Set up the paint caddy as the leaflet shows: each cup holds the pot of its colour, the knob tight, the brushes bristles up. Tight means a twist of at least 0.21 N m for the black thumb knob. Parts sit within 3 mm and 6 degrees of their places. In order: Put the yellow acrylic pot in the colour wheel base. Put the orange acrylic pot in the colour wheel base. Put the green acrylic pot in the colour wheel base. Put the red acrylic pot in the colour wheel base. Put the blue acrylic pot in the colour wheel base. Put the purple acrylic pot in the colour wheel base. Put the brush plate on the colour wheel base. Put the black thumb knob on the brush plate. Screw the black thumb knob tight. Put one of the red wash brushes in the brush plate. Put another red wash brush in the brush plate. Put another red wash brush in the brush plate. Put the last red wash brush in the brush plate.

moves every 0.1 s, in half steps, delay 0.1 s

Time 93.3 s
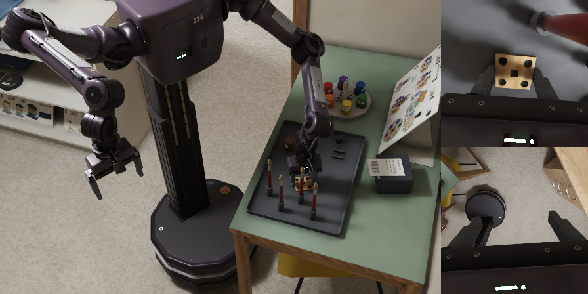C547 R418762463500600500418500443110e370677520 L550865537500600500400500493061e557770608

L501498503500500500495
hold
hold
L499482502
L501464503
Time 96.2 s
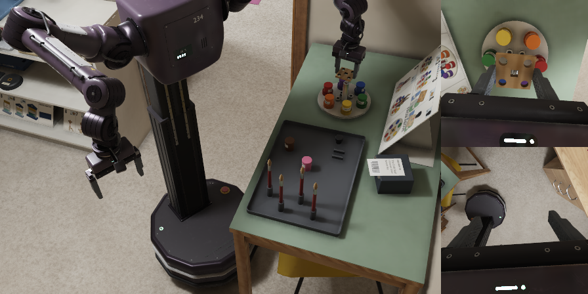C547 R419762463500600500418500443110e371677520 L601826637500600500416500555060e555714678

L507530520501502498500
L501518509
hold
hold
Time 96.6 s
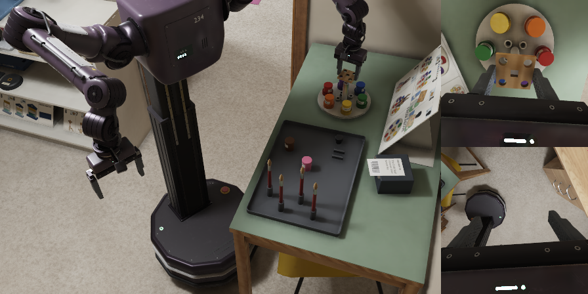C547 R419762463500600500418500443110e371677520 L603833643500600500417500556060e556716677

L497498501
hold
L497500501
L497510501
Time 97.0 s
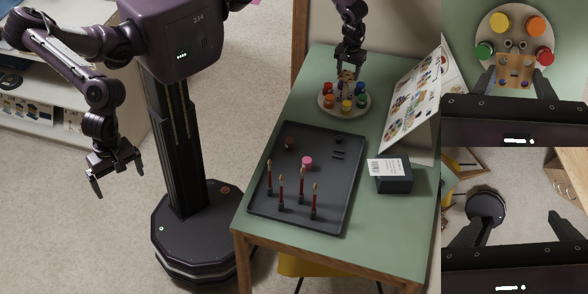C547 R419762463500600500418500443110e371677520 L604834643500600500417500556060e557716677

L497518501
L497514501
hold
hold
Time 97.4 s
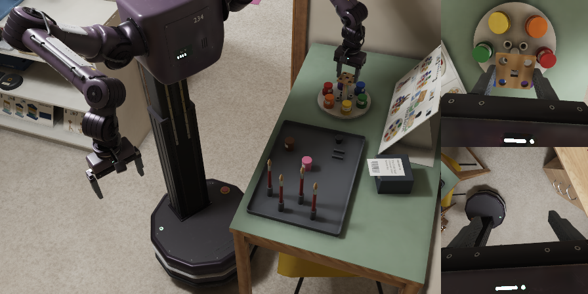C547 R419762463500600500418500443110e371677520 L604837643500600500417500556060e557717676

hold
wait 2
L496496498
hold
hold
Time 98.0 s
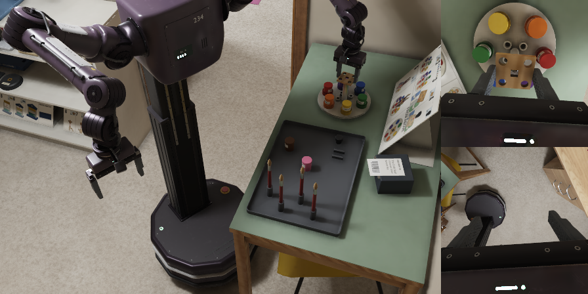C547 R419762463500600500418500443110e371677520 L603836643500600500417500556060e557717676

hold
L497508501
L497516501498502499500
L497514501
L497510501
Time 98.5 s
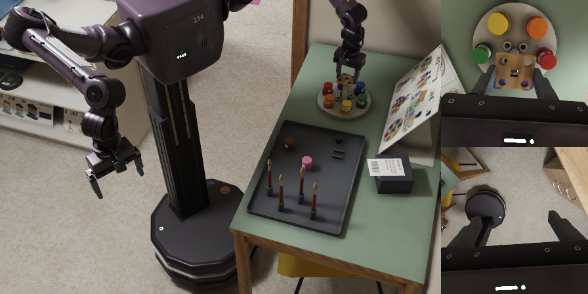C547 R419762463500600500418500443110e371677520 L603838643500600500418500557060e558718675

L497510501
L497510501
hold
hold
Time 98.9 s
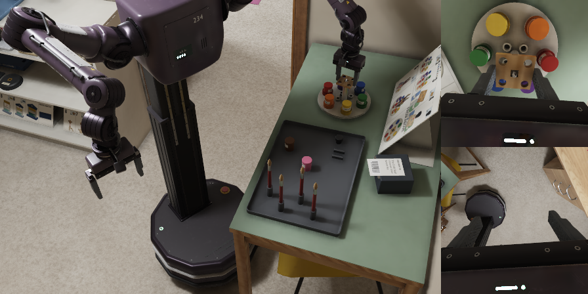C547 R418762463500600500418500443110e371677520 L603841643501600500418501557060e559719674

hold
hold
L497498501500500500511
hold
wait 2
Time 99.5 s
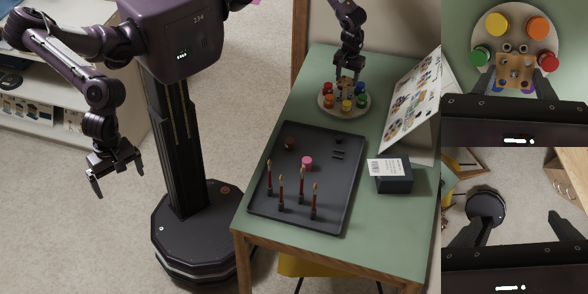C547 R419762463500600500418500443110e371677520 L603841643500600500418500557060e559719674

hold
hold
hold
hold
L497484501
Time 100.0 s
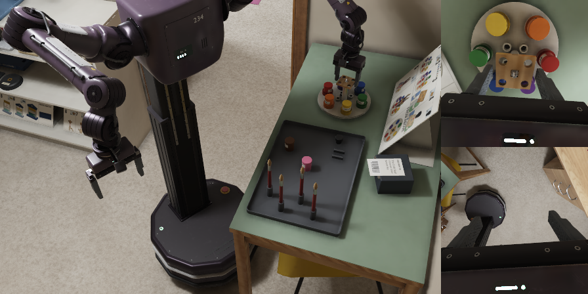C547 R419762463500600500418500443110e371677520 L603841643500600500418500557071e559719674

L497468501
L496452498
L494444489500498500500
L488440467e488498512
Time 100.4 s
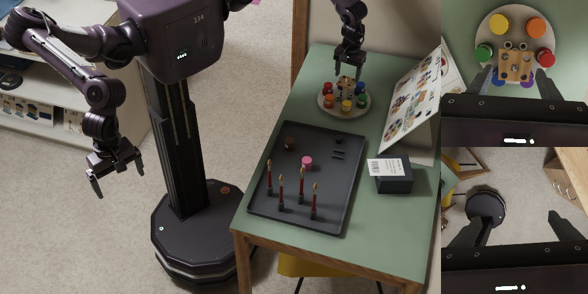C547 R419762463500600500418500443110e371677520 L603833643501600500418501557071e557716676

L481444442502496501500e499508502
L476464421502494501500
L473488409500492500495
L473508402500490500500
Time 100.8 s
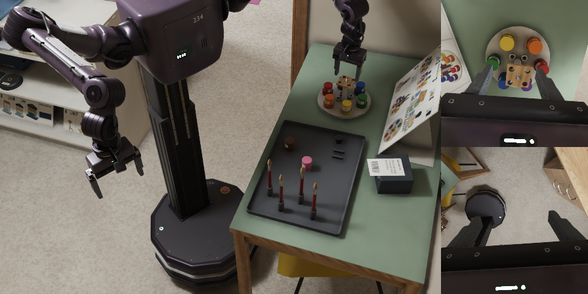C547 R419762463500600500418500443110e371677520 L600824631500600501416500554071e556716677

L472524406500490500500
L473536409500488500495
L473542413500488500500
L474550416500488500495
